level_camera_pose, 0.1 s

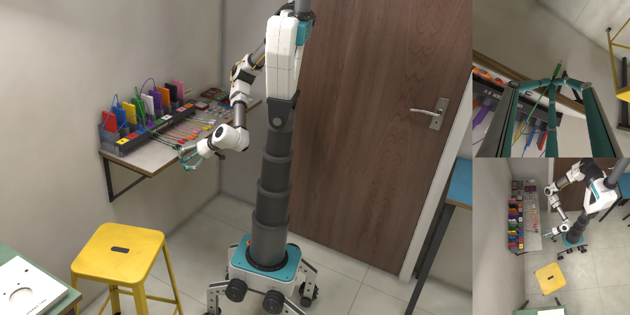R -192 942 1496, -63 68 38, -53 -1 -85, 1, tips 0 -7 200, 6 5 200, -4 5 199. Base. Camera 1737, 2 52 85, 100 -4 0
R452736624437568538447499415001t500500500i500500500m500500500 B500500500

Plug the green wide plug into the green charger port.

R452736624436567538448499415024t500487499i512504499m486505500
